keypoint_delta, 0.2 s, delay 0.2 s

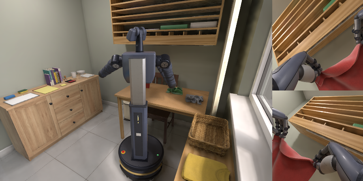R 168 316 1772, -15 53 83, -9 -85 53, 0, tips 14 37 124, 21 50 125, 4 49 127, -13 47 122, -28 49 109. L -16 317 1821, 38 53 76, -24 85 -47, 0, tips 12 -45 122, 22 -50 125, 3 -56 126, -13 -47 122, -28 -49 109. Base. Camera 788, -1 39 92, 100 3 0

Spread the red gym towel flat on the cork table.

R514501551519499503521499503t504531485i498481491m501489494r500500500l500500500 L521500573513499493515499492t507477488i497516492m501511495r500500500l500499500 B500500500
